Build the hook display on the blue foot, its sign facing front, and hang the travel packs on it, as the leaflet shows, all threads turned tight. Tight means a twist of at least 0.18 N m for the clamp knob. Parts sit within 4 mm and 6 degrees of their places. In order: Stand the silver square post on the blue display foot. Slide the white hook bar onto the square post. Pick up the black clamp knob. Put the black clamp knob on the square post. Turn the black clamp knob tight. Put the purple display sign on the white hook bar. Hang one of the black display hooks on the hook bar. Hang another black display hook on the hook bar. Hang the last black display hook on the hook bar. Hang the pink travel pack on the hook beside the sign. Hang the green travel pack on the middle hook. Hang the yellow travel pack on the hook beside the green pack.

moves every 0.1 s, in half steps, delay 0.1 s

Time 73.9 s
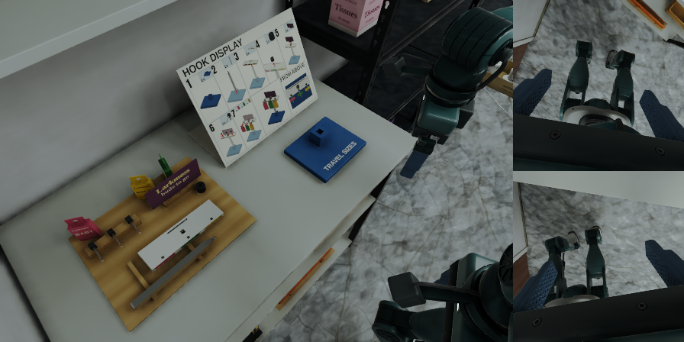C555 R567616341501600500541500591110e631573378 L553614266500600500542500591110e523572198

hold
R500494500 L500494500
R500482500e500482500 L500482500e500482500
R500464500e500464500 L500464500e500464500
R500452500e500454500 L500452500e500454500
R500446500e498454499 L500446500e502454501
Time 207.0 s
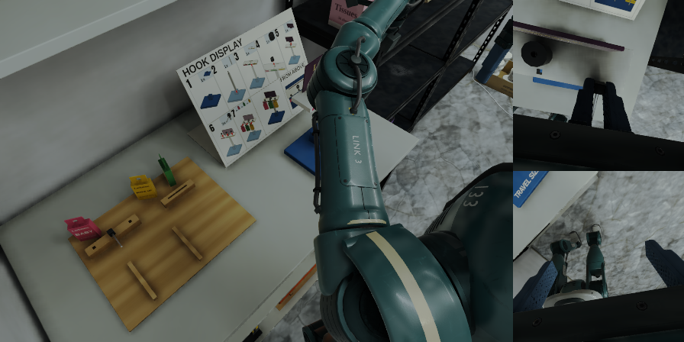C555 R615600374500600499596500529110e685557350 L559626418484597517572500570013e528579345

L501512498
L501512498
hold
hold
hold
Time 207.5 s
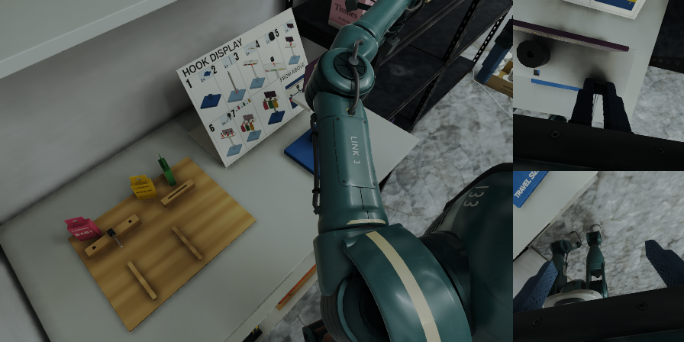C555 R615599374500600499596500529110e685557350 L559628418484597517572499570013e528580346

L500504500498500499521
hold
hold
hold
L501494498
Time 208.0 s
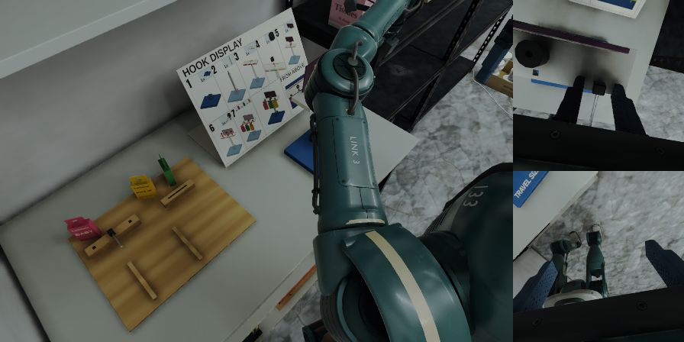C555 R615600374500600499596500529110e685557350 L559628418484597517572499570034e528581346

L503476497
L508462491
L518462482
L529476470
L545496454
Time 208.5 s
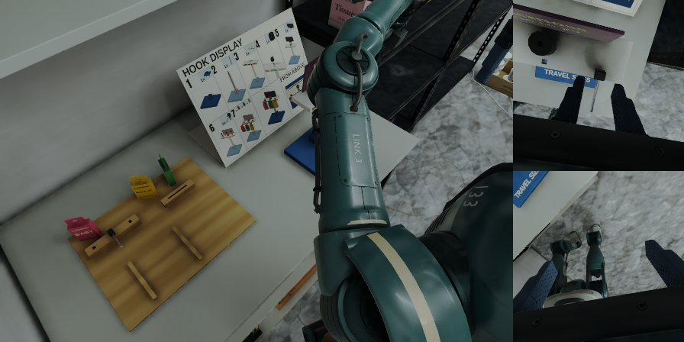C555 R615600374500600499596500529110e685557350 L562621415484597517572499570034e528577345

L557514441500498500500
L566522427
L565526419
L553530411
L529532411
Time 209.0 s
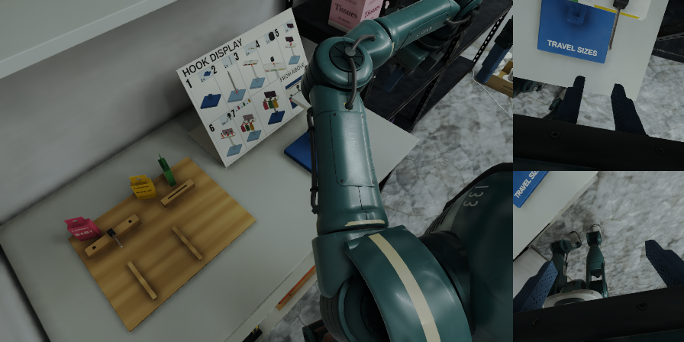C555 R615600374500600499596500529110e685557350 L577626398484597517571499570034e525575344

L494532418
L463532423500504500500
L434534430
L406534440
R500500500500500500500 L503498503500502500500
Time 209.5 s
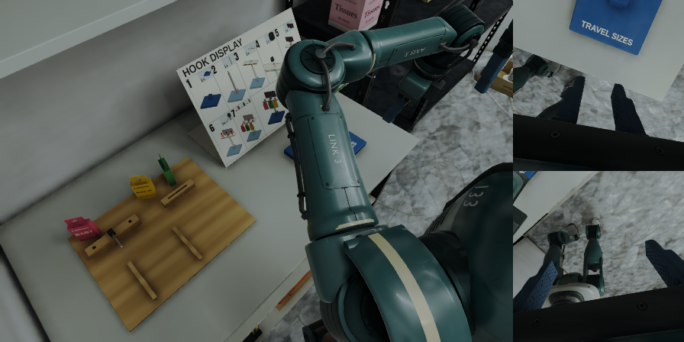C555 R614600371501600497594500535110e684557350 L570633378480598505563509577034e516575343

R487508473 L535480530503490497500
hold
hold
L497498503
R498500499 L496498502
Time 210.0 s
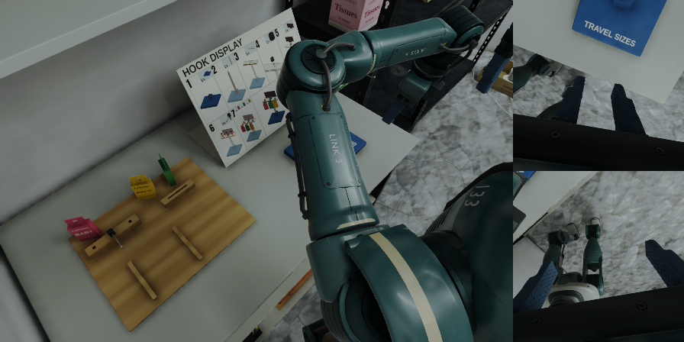C555 R613601369500600495593502536110e684557351 L572631381481598506560507579034e516576343

R519502506500506500500 L484490497
R539502510500514500500 L464480490
R556500514500522500500e539524476 L436468482500502500500
R571498516500528500500e547530470 L417460476500504500500
R581498520500532500500e549538468 L406454474
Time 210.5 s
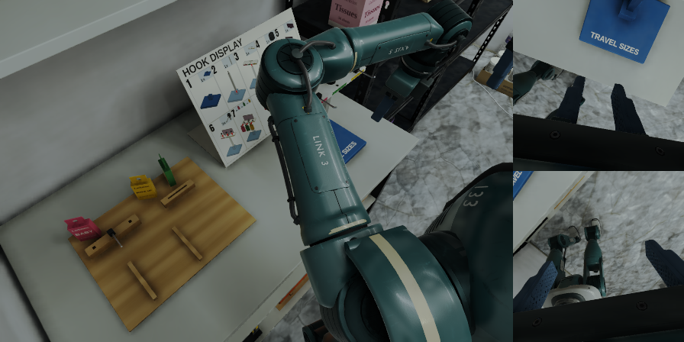C555 R621601371500600495597502526110e689560348 L562626378481598507562506578034e508573341

R581500520500532500500e545542470 L404454473502502501500
R581500520498530499500e540542471 L402456473502502501500
R577500518498528499500e535542475 L400460472500502500500
R564500515501524498500e525534480 L396470471500502500500
R546500511501518498500e519526484 L393478471502502501500
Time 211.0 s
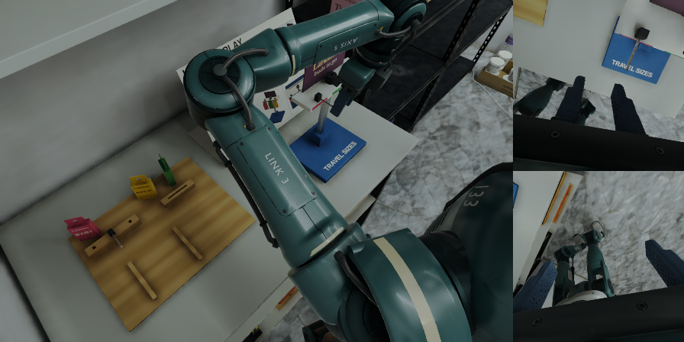C555 R642601376498600495600502499110e700571340 L537615371482598509564505577034e485569328

R526498507501510498500e508510491 L391488470502504501500
L393498471
L393512471500502500500
R500500500498500499500 L393522471501502498500
L396532471503502500500
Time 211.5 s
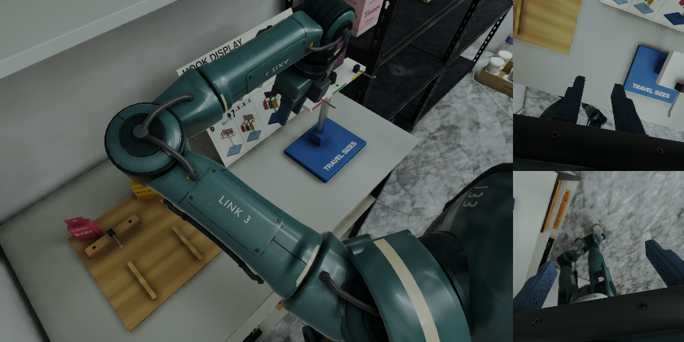C555 R646601378498600496600501492110e703574338 L509615363482598511566503575034e466573310

L400538472502502501500
L402544473502504501500e461534419
L402546473
L402546473
L400548472500502500500
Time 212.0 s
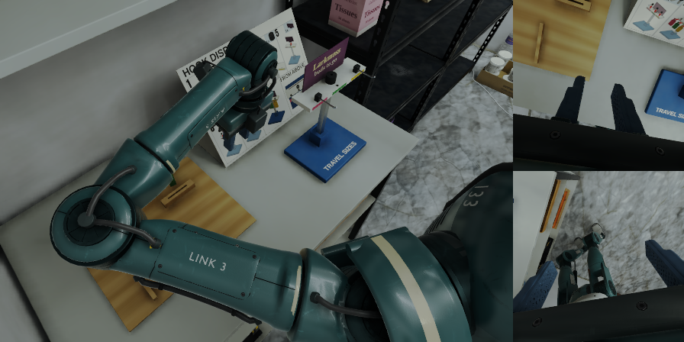C555 R646601378499600495600501492110e703574338 L483625356482598514568502574034e454583288

L402548473
L402548473503502500500
L402546473503504500500
L400546472
L402546473502502501500
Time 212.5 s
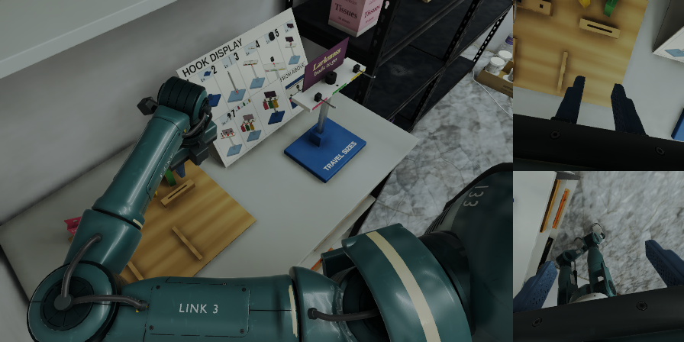C555 R646601378499600495600501492110e703574338 L457637349483597515569500572034e450592269

L402548473502502501500
L402546473502502501500
L404546473502502501500
L404546473503502500500
L402546473503502500500
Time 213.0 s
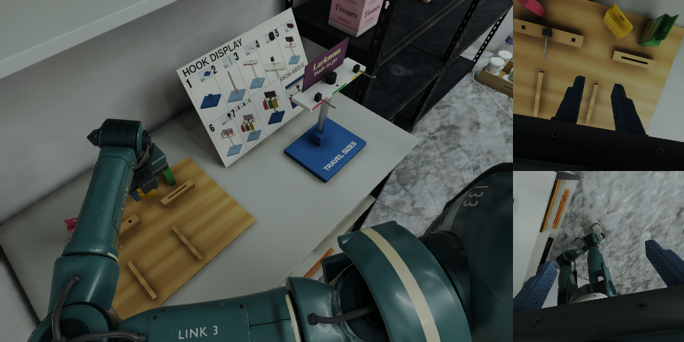C555 R646601378499600495600501492110e703574338 L432650342483597517571500571034e451595259

L403548472502502501500
L410550475502504501500
L425560480
L445568487
L470564492
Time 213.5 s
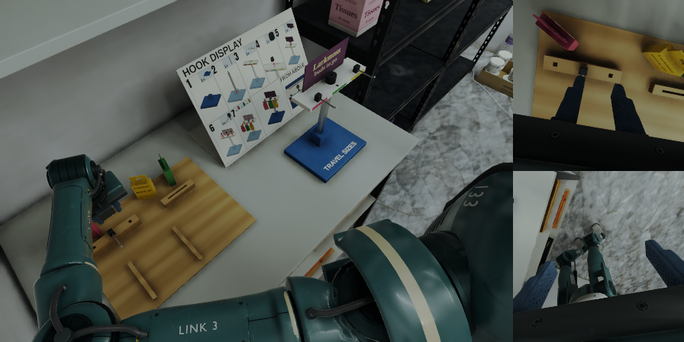C555 R646601378499600495600501492110e703574338 L409664336484597519572499569034e451597259

L487552497
L496528499502500501500e499498507
L500510500
hold
hold
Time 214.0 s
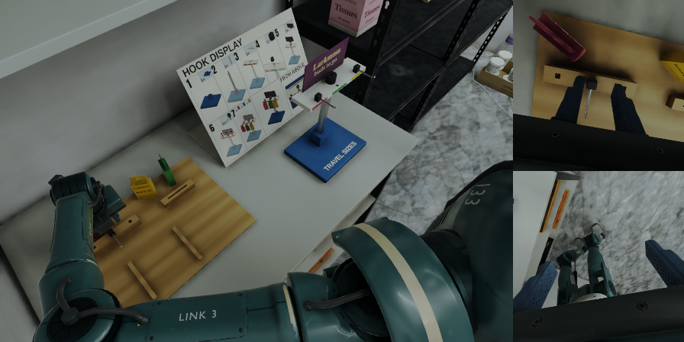C555 R646601378499600495600501492110e703573338 L406673335484597519572499569034e451598262

L501516490
L500532482500498500500
L499540486
L496534499
L497522503
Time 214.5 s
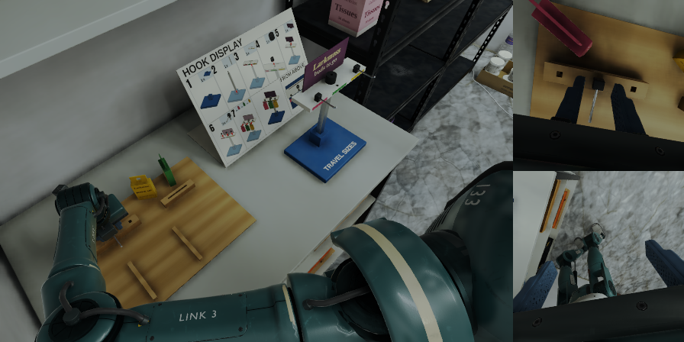C555 R646601378499600495600501492110e703573338 L406679333483597519572499570034e451599261

hold
hold
hold
L499498502500500500466
hold
hold
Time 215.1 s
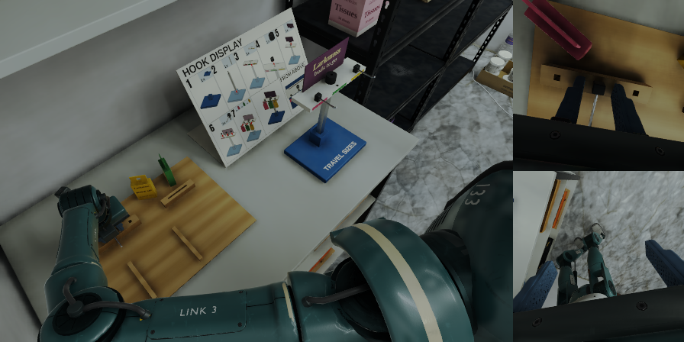C555 R646601378499600495600501492110e703573338 L405681333483597519572499570030e451599263

hold
hold
hold
L500490500
L500470500
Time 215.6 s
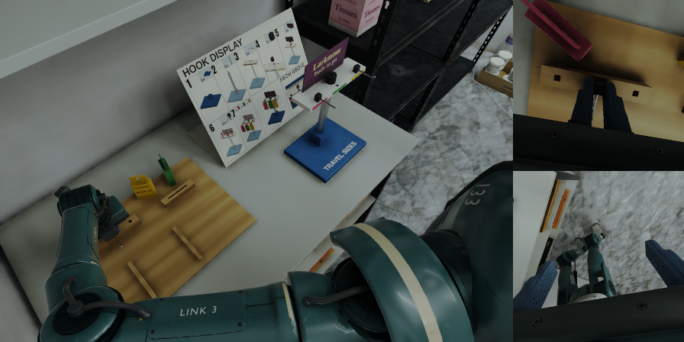C555 R646601378499600495600501492110e703573338 L405681333483597519572499570013e451599263

L505452497
L511446491
L524456478
L541474462
L563484449
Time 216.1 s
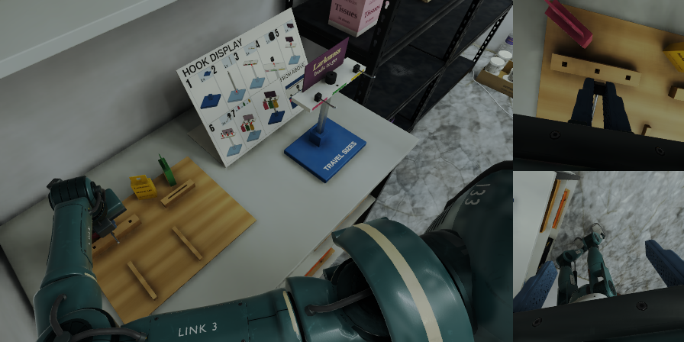C555 R646601378499600495600501492110e703573338 L409670330483597519572499570013e451597257

L583486447498500499500
L596478462
L604470484
L604462508
L597456528
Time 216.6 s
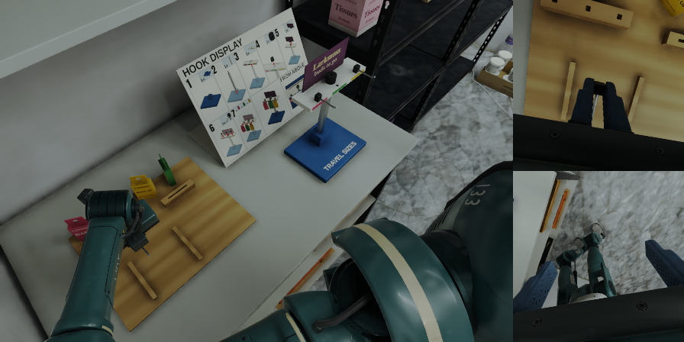C555 R647601378499600495600501492110e703573338 L432664321483597519572499570013e456595240

L588454545
L585450555
L582450561
L580450564
L577452564
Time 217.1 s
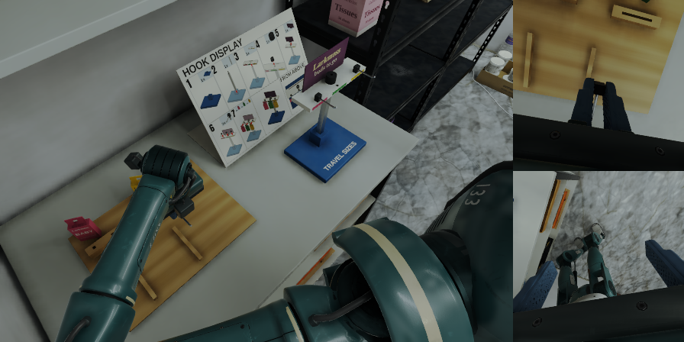C555 R646601378499600495600501492110e703573338 L454651333483597518572499570013e454595247

Re499500502 L578450562e485494588
L580450564e490488594
L578448562500498500500e497482598
L577452561
L577450561
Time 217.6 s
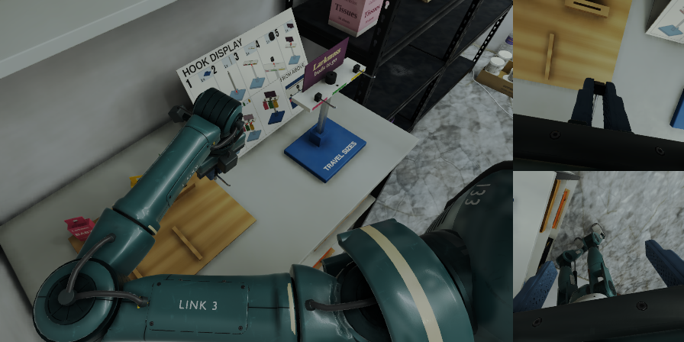C555 R646601378499600495600501492110e703573338 L475638350483597518571499570013e450593270

L578450562
L580448564
L578450562
L577452561
L577450561
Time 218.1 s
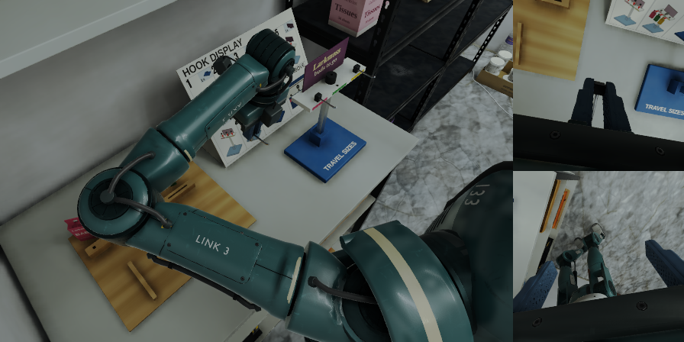C555 R646601378499600495600501492110e703574338 L495625366483597518571499570013e456587297

L578450562e556462585
L578450562e561454576
L577450561e569446570
L577450561e573448563
L578450562e580456561
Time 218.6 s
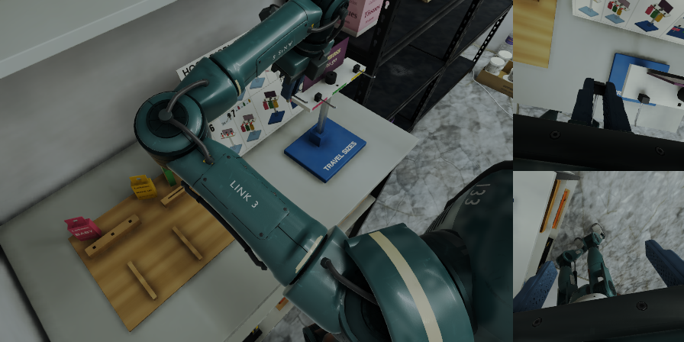C555 R646601378499600495600501492110e703573338 L515612382484597517571500570013e471577319

L578452562
L580456564e593464551
L580464564e598460542
R500500500 L578478562e599472538
L566502552
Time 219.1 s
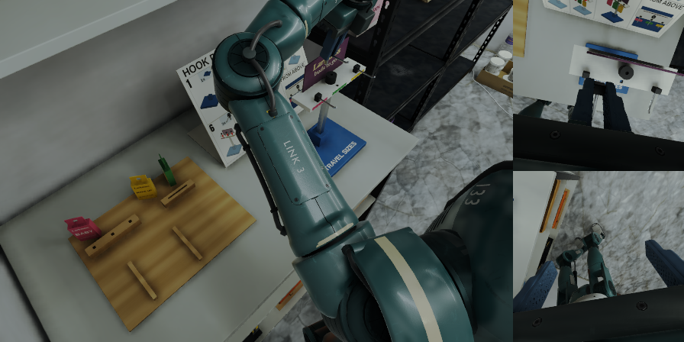C555 R647601378499600495600501492110e703573338 L536601398484597517571500570013e494566333

L550532540
L529560525500500500500
L514582512
L503582503
L500566500
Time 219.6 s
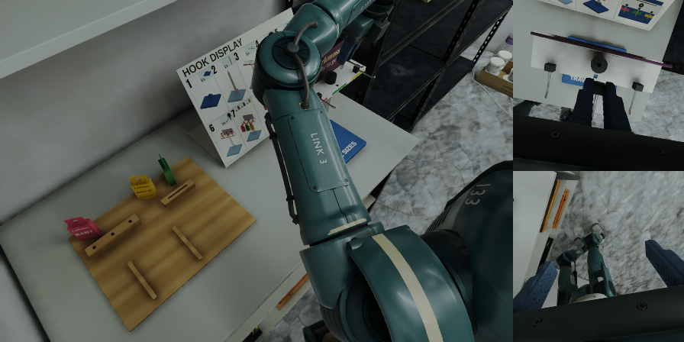C555 R646601378499600495600501492110e703573338 L546614406484597517571500570013e507570340

L500540500
hold
L498504499
hold
hold
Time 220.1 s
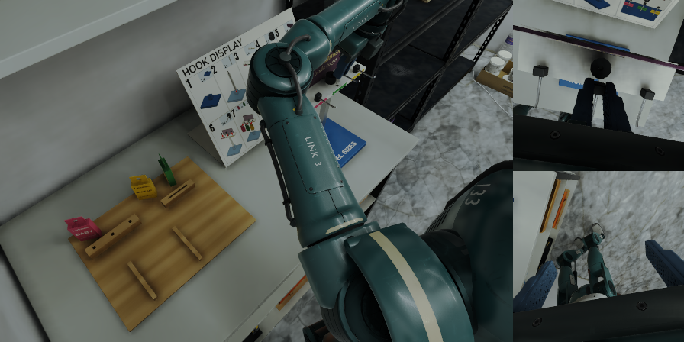C555 R646601378499600495600501492110e703573338 L545621406484597517571499570013e504574341

L501502498
L501506498
L501510498502502501500
L500510500
L497510500
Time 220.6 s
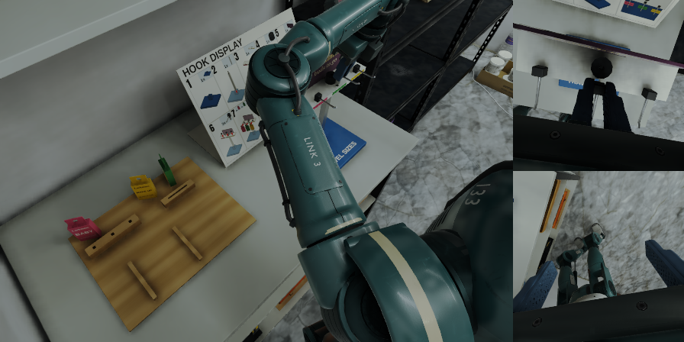C555 R646601378499600495600501492110e703573338 L546622405484597518572499570013e504575341

L496508502
L497508503
L499510502
L503512500
L500510500
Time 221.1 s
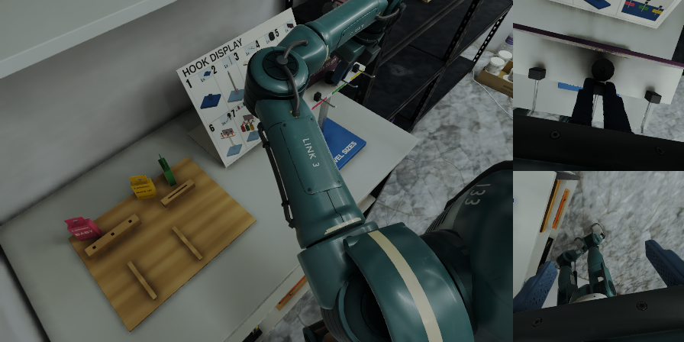C555 R646601378499600495600501492110e703573338 L545625406483597518572499570013e503576341

L497508503
L496508505
L496510505
L497510503
L499510502
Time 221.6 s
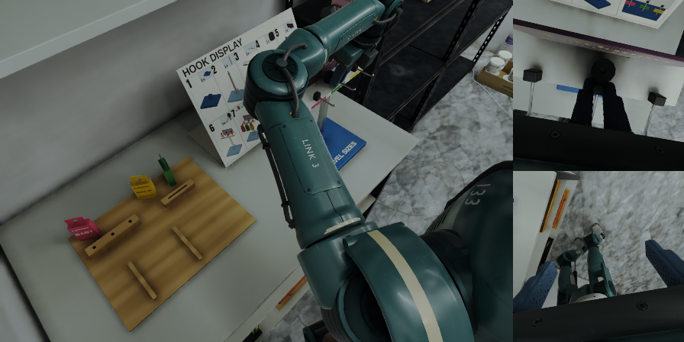C555 R646601378499600495600501492110e703573338 L545627406484597518572499570013e503577341

hold
hold
L499500502
hold
hold
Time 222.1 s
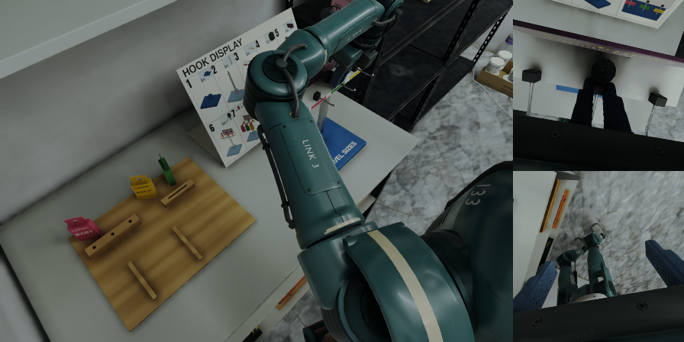C555 R646601378499600495600501492110e703573338 L545627406484597518572499570013e503578341

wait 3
L498500499500500500540
L498500499500500500540
L500500500500500500540
L500500500500500500540
L500500500500500500536
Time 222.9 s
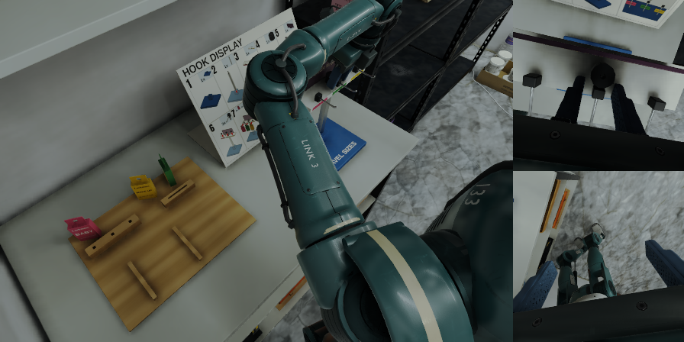C555 R646601378499600495600501492110e703573338 L545627406484597518572499570039e503578341

hold
hold
hold
hold
hold
L501494498
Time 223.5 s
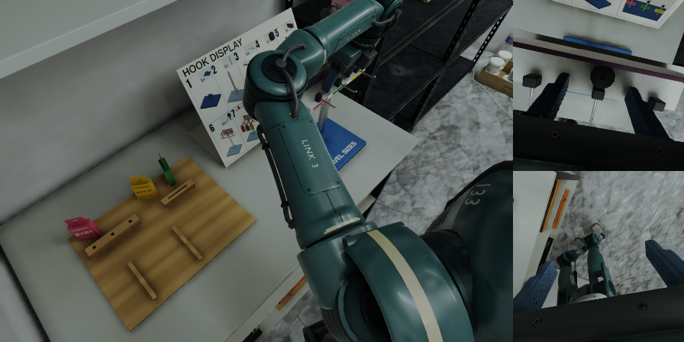C555 R646601378499600495600501492110e703573338 L544627406484597518572499570070e503578341

L504474495
L512460489500498500500
L523460483500496500500
L539474473498492499500
L559490459498486499500
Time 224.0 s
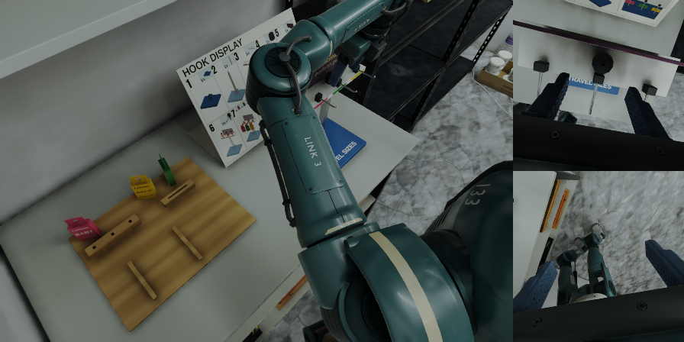C555 R646601378499600495600501492110e703573338 L548620404484597517570499571070e504574341

L575502446498480496500
L585508438498476496500
L589508434497474495500
L584510430497472495500
L569512430497468495500
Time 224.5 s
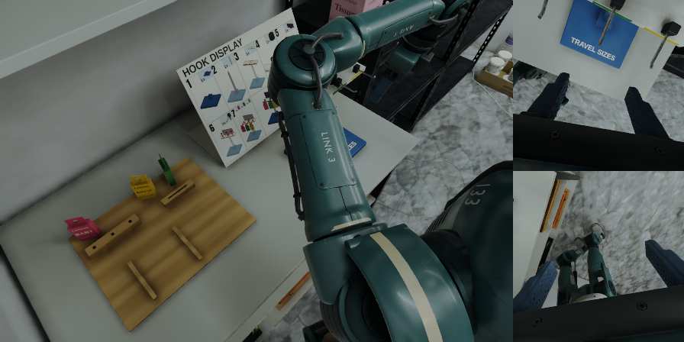C555 R646601378499600495600501492110e703573338 L568621389484598512555499583070e512573342

L546514431497464495500
L518514436498462493500
L486514446498462493500
L457514452499462492500
L429514460499462492500
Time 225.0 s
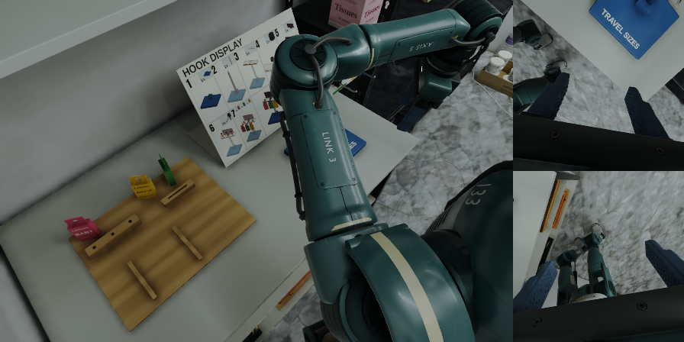C555 R647601378499600495600501492110e703573338 L574624372486599506525498597070e513573342

L411514465499462492500
L400514472498464493500
L395514475500466494500e398508449
L396514476500466494500e405506442
L395512475501466493500
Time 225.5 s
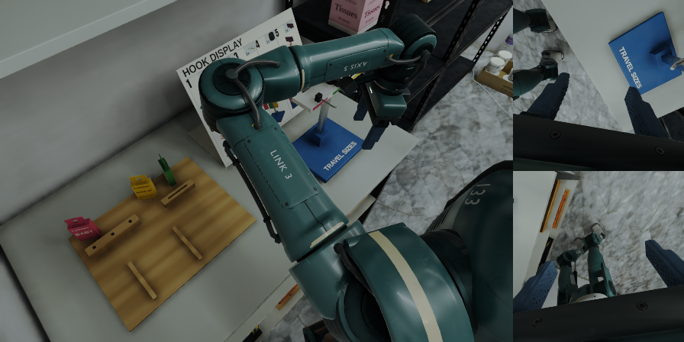C555 R646601378499600495600501492110e703573338 L550628364492600503493497600070e488575333

L395512475500466494500
L392512475500466494500
L393514477500466494500
L393514477501466493500
L395512478502466494500
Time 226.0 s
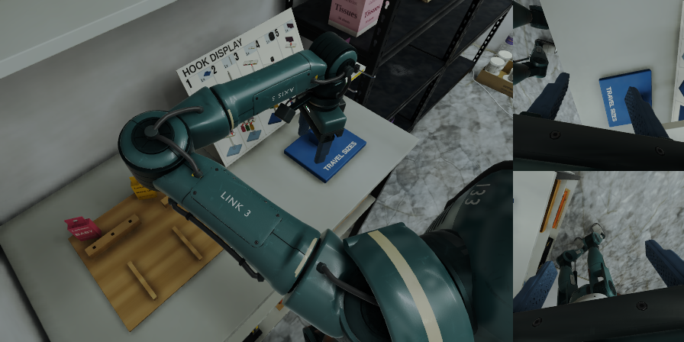C555 R646601378499600495600501492110e703573338 L522632358498600502463498593070e466580313

L395512478501466496500
L393512477501466496500
L393514477501468496500e468516409
L395514478504468495500
L394512479504466495500
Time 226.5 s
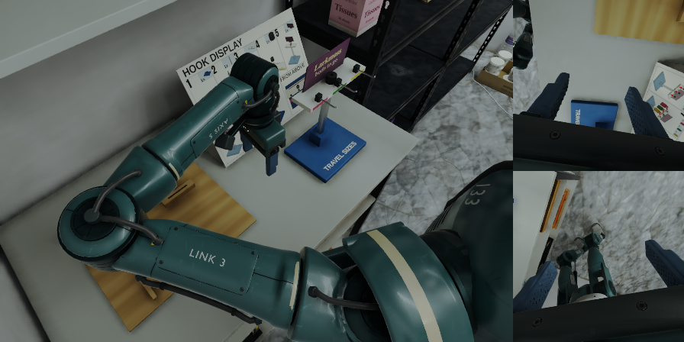C555 R646601378499600495600501492110e703574338 L494635352503600504437499577070e453586289

L395512478503466497500
L392512478504466498500
L395514478504466498500
L394512479507466498500
L394512479507466498500
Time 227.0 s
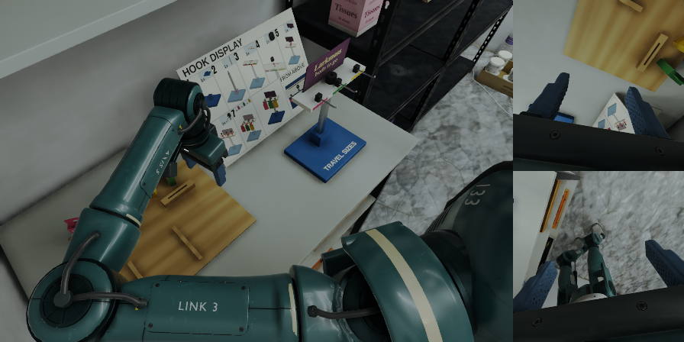C555 R646601378499600495600501492110e703574338 L467638346504600509416499554070e450591269

L392512478506466500500
L391514480506466500500
L392514478506466500500
L391514477506466500500
L394512479507468498500
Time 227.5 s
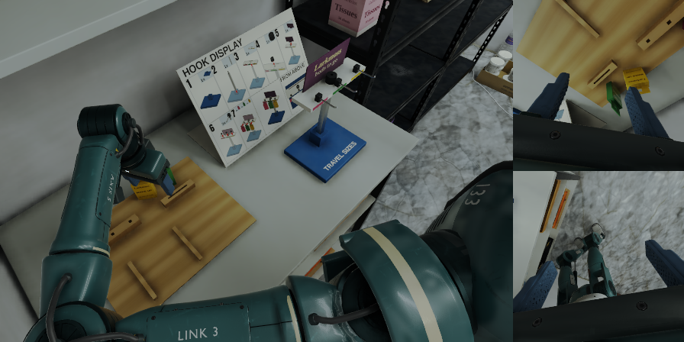C555 R646601378499600495600501492110e703574338 L438642340502599515403498526070e451594259

L392512478507466498500
L391512480507466501500
L392512478507466501500
L392512478506466500500
Re501500498 L394516479506466500500e495492533
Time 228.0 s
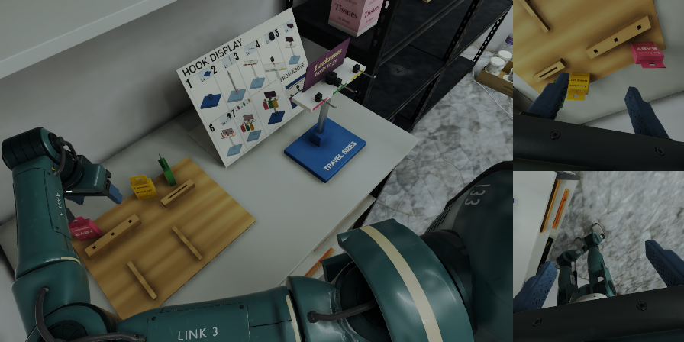C555 R646601378499600495600501492110e703574338 L410645334499598522400499496070e451595259

L404524483506470500500
L424538487504476501500
L448554490503484500500
L471554496502492501500
L489542498
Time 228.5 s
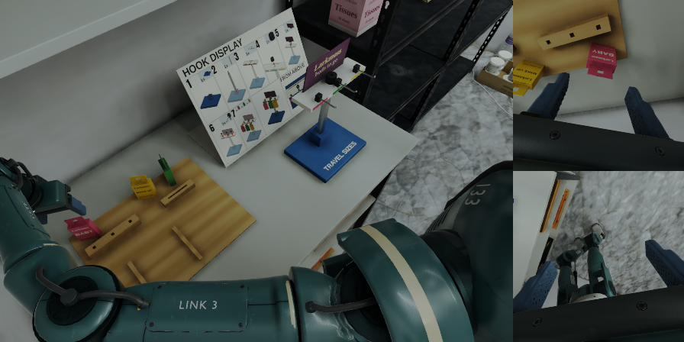C555 R646601378499600495600501492110e703573338 L390654330495597525403502474070e450595268

L499522502
hold
hold
hold
L500512503502498501500
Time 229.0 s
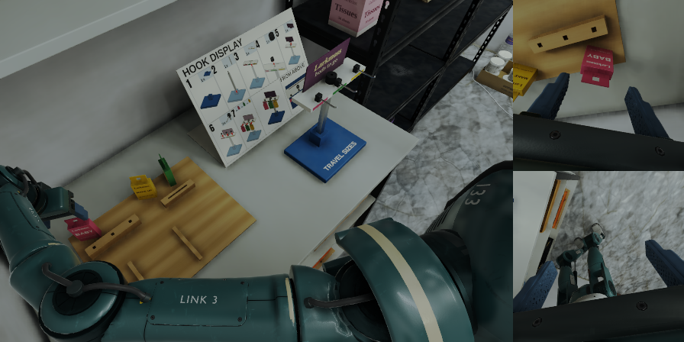C555 R646601378499600495600501492110e703573338 L390658330494597525404501474070e450596269

L502528507503498500500
L502540510503500500500
L500546513
L497546513
L497546513
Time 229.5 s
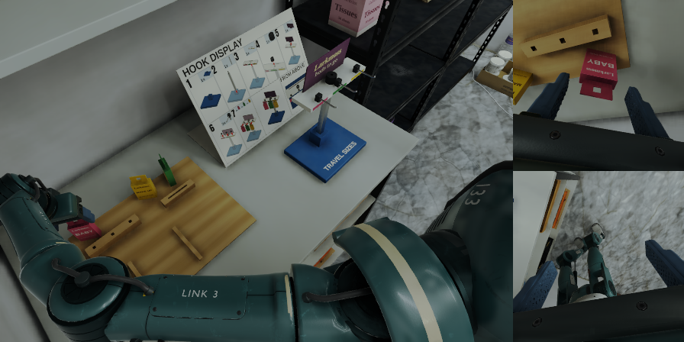C555 R646601378499600495600501492110e703573338 L390667333494596526404501473070e450598272

L496538510
L499528507
L499514504
hold
L500500500
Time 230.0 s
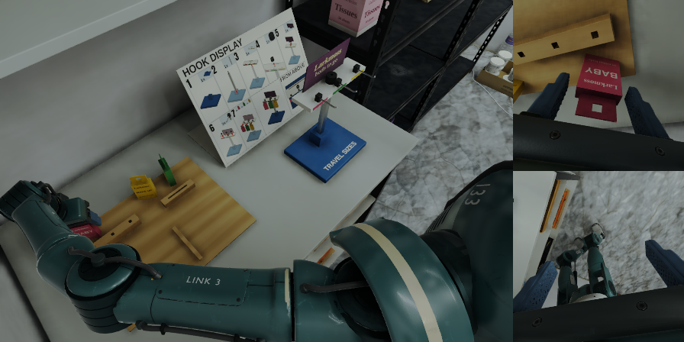C555 R646601378499600495600501492110e703573338 L389674335494596526404501473070e451602277

hold
hold
L500500500500500500497
hold
L500500500500500500497
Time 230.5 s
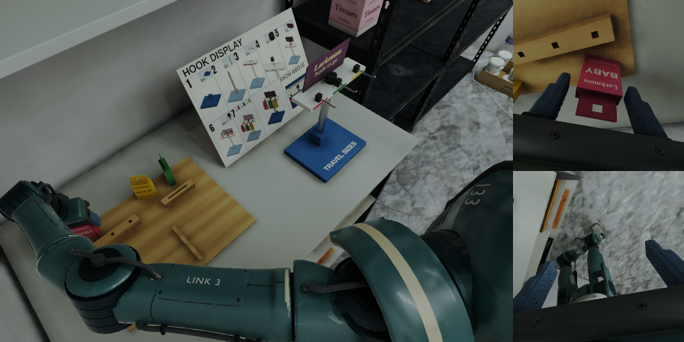C555 R646601378499600495600501492110e703573338 L389675335494596526404501473067e451602277

hold
L500500500500500500497
hold
L500500500500500500497
hold
